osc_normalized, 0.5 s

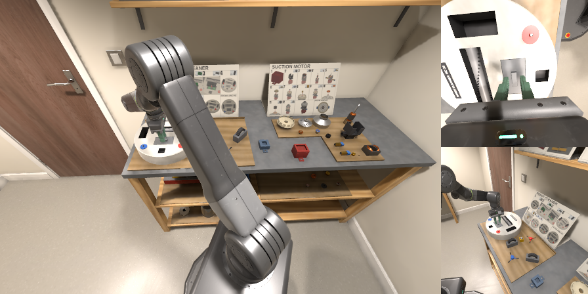R 363 520 98, 0 0 -100, -90 -44 0, 24. Base. Camera -95 34 683, 63 26 -73, 38 -92 0

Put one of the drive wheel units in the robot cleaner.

[0.317, -0.444, 0.119, 0.000, 0.000, 0.292, 0.37, 0.000, 0.000, 0.000]
